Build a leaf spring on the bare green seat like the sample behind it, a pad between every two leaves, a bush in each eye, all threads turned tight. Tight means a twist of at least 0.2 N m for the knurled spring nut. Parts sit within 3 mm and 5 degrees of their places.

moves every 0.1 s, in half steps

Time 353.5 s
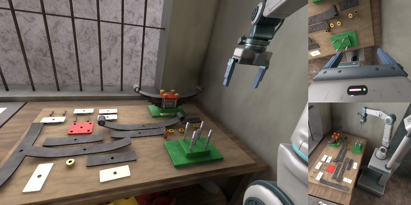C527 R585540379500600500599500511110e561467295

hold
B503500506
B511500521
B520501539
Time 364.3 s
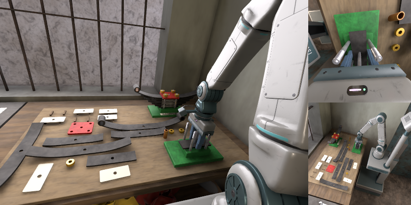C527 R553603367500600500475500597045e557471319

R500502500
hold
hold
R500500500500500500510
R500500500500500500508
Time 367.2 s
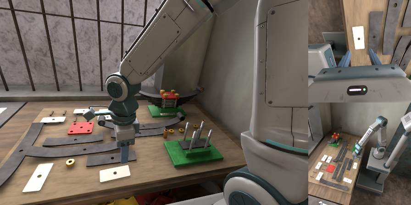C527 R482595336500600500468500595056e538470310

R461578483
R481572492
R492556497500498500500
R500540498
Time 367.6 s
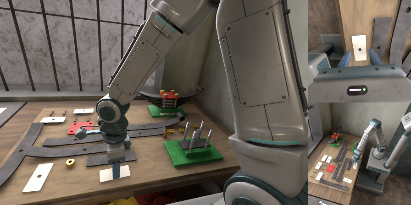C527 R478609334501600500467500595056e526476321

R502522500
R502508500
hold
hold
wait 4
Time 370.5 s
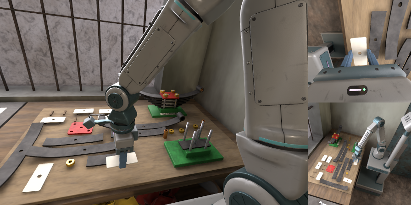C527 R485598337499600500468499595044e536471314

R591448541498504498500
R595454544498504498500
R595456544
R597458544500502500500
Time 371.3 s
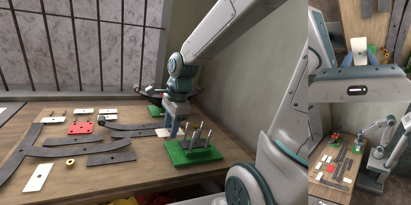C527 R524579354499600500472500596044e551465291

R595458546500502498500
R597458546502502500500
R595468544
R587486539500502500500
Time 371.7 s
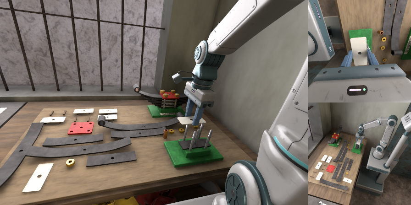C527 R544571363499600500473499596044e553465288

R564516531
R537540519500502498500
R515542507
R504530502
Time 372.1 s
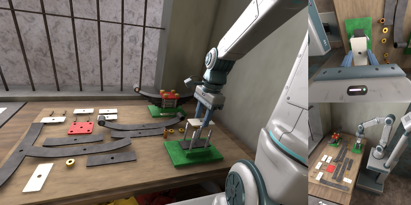C527 R553576367500600500474500597044e555465296

R500514500
hold
hold
R500500500
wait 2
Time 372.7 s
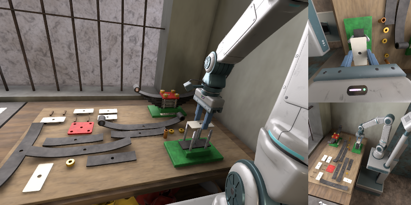C527 R553578367500600500474500597044e555466297

hold
R500504500
R498510500
R498518500
R498522500
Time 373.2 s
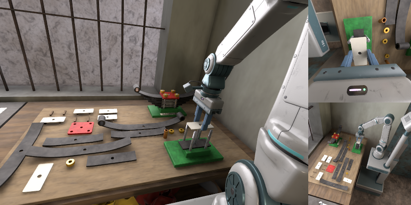C527 R553580367500600500474500597044e555466298

R500524500
R500526500
R500532500
R500540500
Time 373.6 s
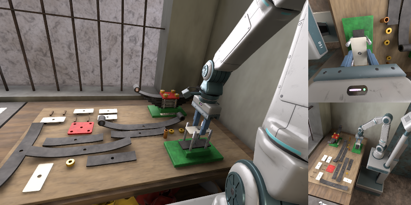C527 R553586367500600500474500597044e556466303

R500552500
R500560500
R500556500
R502546500
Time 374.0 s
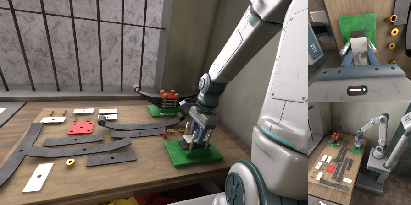C527 R553597367500600500474500597044e557469313

R502532500
R500522500
R500512500
hold
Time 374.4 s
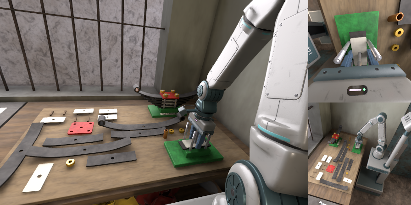C527 R553602367500600500474500597044e557470317

hold
R500502500500500500510
R500502500500500500508
hold
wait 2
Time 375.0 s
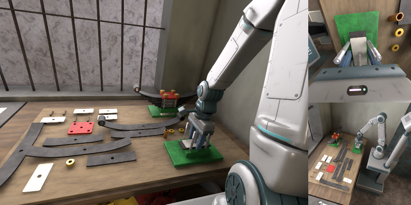C527 R553602367500600500475500597052e557470318

hold
R500496500
R500478500
R500454500
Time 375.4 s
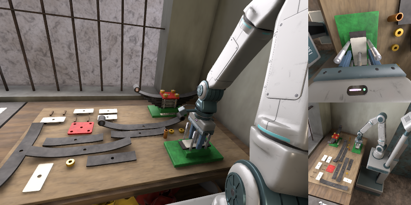C527 R553601367500600500474500597052e557470316

R500424498
R500402498
R498388500
R486390497
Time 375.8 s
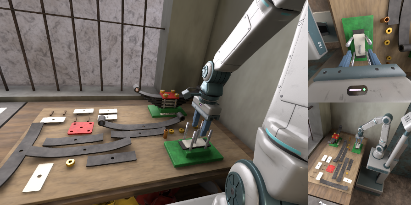C527 R553582367500600500475499597052e555466300

R453426488
R417472479
R398512476
R394534475
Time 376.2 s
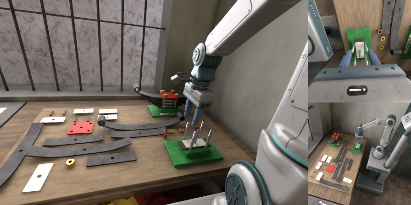C527 R539574364500600500475500597052e553465292

R394542475
R392544475
R392544473
R392544473
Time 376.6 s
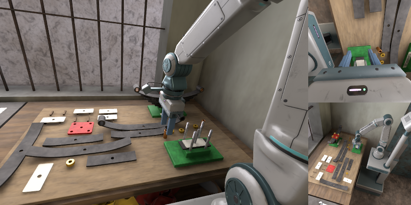C527 R517583359500600500475500597052e550466301

R392542475
R392542475
R392542475
R392542473
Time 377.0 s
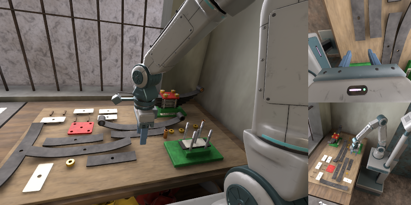C527 R494591354500600500474500597052e542470314

R396542476
R403544478
R427548482
R455552488
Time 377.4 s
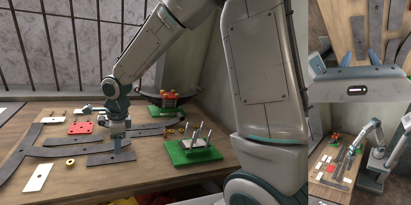C527 R475601350500600500474500597052e529477324

R478542494
R492530497
R498514500
R502506500
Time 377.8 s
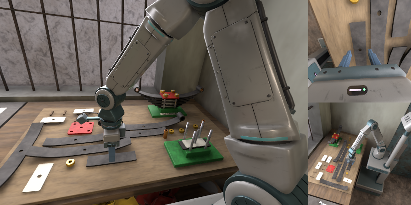C527 R472608349500600500475500597052e524480328

hold
hold
hold
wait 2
R500508500
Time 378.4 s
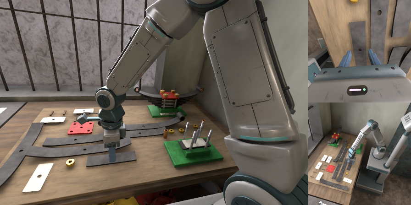C527 R472608349499600500475500597052e524480328

R500516500
R500524500
R502522502
R502520500
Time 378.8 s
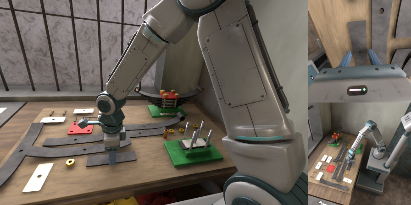C527 R472612350500600500475500597052e521482330

R500516500
R500510500
hold
hold
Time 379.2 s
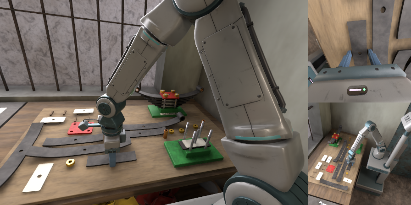C527 R472614349500600500474500597052e520483331

R500500500500500500481
hold
hold
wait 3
R500482500
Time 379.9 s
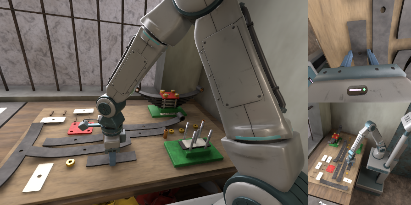C527 R472614349500600500474500597045e520483331

R502458500
R506428500
R516408501
R530400506
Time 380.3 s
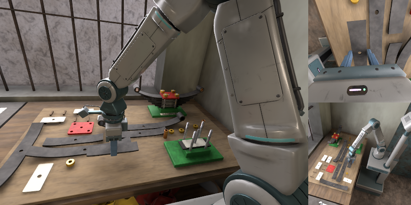C527 R474599350499600500474500597045e528477325

R549404512
R569418516
R583434521
R594450524
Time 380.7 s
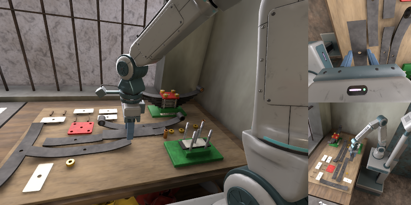C527 R489583353499600500474500597045e541469312

R600462524
R604468524
R602470524
R602470524
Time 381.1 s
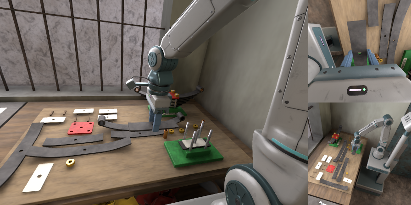C527 R510577358499600500474500597045e549466299

R602470524
R604468526
R604470526
R604470524
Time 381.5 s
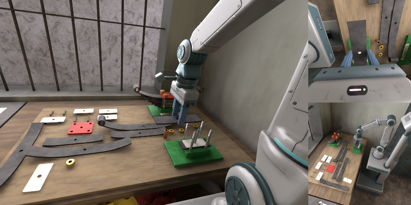C527 R531571362499600500474500597045e552465291

R602472524
R596486524
R586504523
R563528517
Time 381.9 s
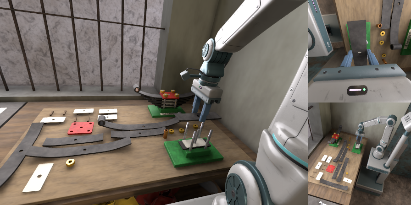C527 R550570366499600500475500597045e554465290

R535542509
R514540503
R504526500
R502512500
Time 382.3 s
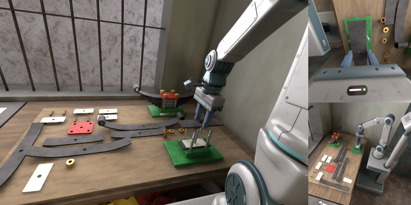C527 R553577367500600500475500597045e555465296

hold
hold
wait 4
R498508500
R498516500
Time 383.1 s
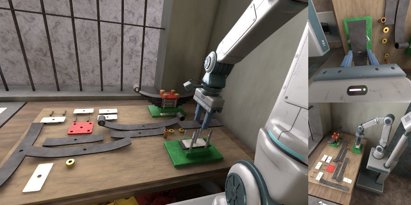C527 R553579367500600500475500597045e555466297

R498524500
R500522500
R500522498
R500524500
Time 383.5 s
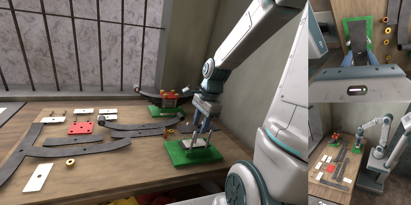C527 R553584367500600500475500597045e555466301

R500532500
R502540500
R502548498
R500552500
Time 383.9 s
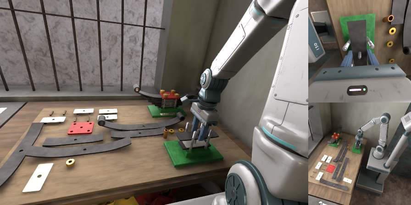C527 R553593367500600500474500597045e556467308

R500546500
R500534500
R500522500
R498514500
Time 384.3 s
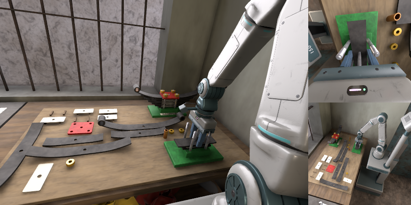C527 R553600367500600500475500597045e556469315

hold
R500500500
hold
hold
R500498500
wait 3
R500500500500500500510
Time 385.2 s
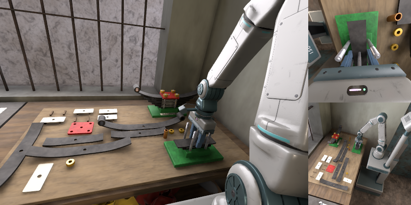C527 R553601367500600500474500597045e556470316

R500500500500500500508
hold
hold
R500492500
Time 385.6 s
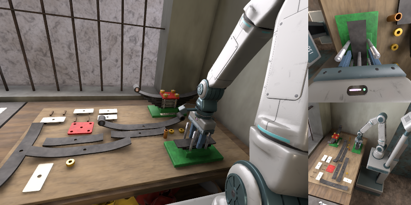C527 R553601367500600500474500597053e556470316

R500476500
R500450500
R500424498
R500402498
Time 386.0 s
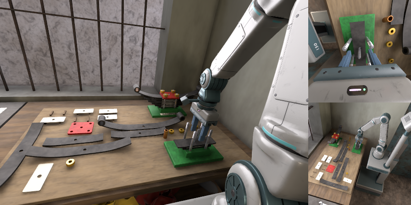C527 R553589367500600500474500597053e556467308

R500392498
R486398495500496502500
R453426484500486502500
R422464476498474500500
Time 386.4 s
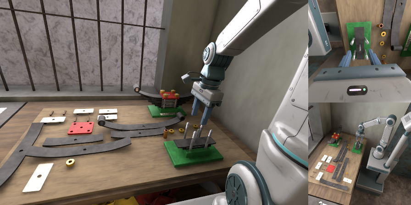C527 R547571365499600501468499595053e554465291

R404502468498468498500
R398524468500466500504
R396532466500466500500
R396532466500466500500
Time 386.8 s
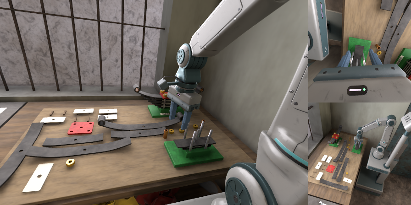C527 R526575359500600500447500585057e552465291

R396534468500466502500
R396532466500466502500
R396532466500466502500
R396532468500466500500
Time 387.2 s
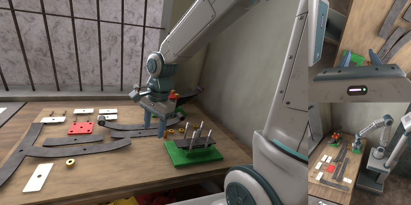C527 R505582352500600500428500569057e548466299

R396532468500466500500
R396532468500466500500
R396532466500466502500
R396532466500468502500
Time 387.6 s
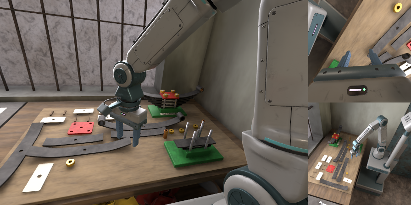C527 R483589346500600500413500550057e540469311

R396530468500468502500
R396530468500466500500
R396532468500466500500
R396532466500466500500
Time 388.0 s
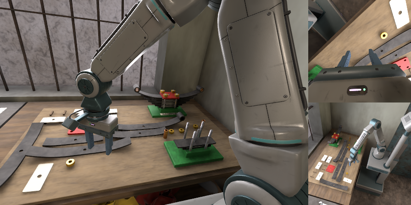C527 R462595340500600500404501528057e527476322

R396532466500466502500
R396532466500466502500
R396532468500466502500
R398530468500466500500
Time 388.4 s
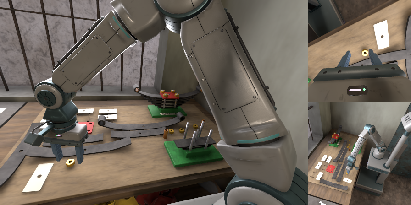C527 R440602333500600500400500504057e511487328

R402530468500468502500
R412528471500472502500
R428526476500478502500
R447524484502484502500
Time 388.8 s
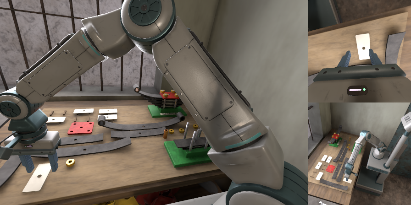C527 R423608328500600499401500486057e497498330

R471524492502490500500
R488518497
R498510500
hold
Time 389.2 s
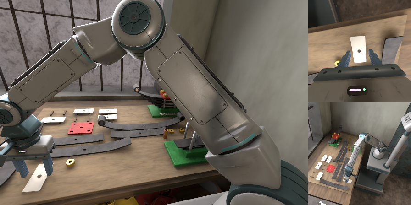C527 R421611327500600500402500483057e493502330

hold
hold
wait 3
R502506500
R502514500
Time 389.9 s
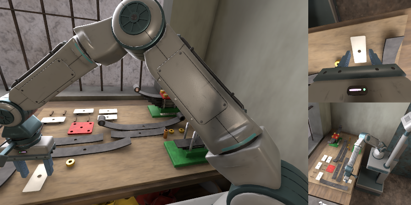C527 R421612327500600500402500483057e493502330

R502516500
R500512500
R500506500
hold
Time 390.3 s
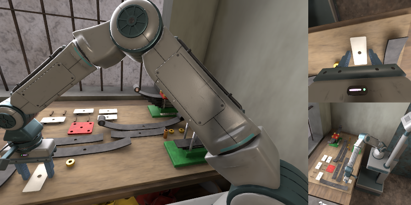C527 R421614327500600500402500483057e492503330

hold
R500500500498498500484
hold
R500500500500500500500
hold
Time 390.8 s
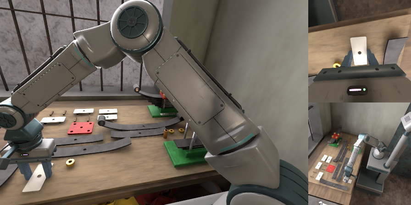C527 R421614327500600500402500482044e492504330

hold
R502500500500500502496
hold
R500500500500500500500
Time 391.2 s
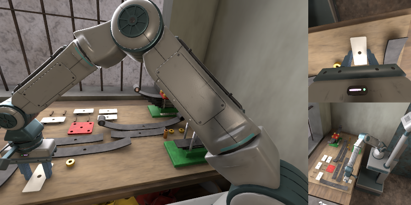C527 R421614327499600500402499482044e492503330

hold
hold
R504480500
R510458503500502500500
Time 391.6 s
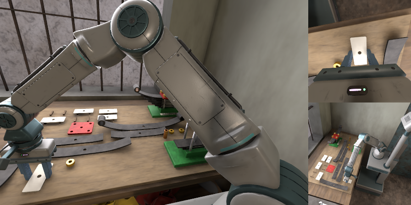C527 R421613327500600500402500482044e493503330

R527444510500508500500
R551446516500516500500
R578454524500526500500
R598460530500532500500
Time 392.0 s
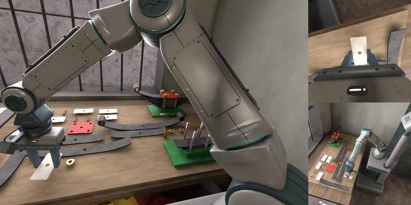C527 R430602330499600500400499493044e503493329

R608466535500536500500
R609468537500536498500
R609468537498536498500
R610468535498534498500
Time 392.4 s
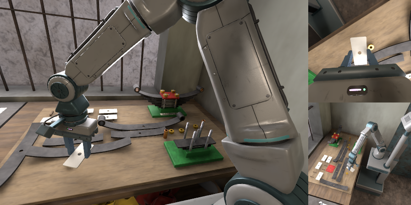C527 R452596337499600500402499518044e520481325

R610468535500534500500
R610468535500534500500
R610468535500536498500
R610468535500536498500
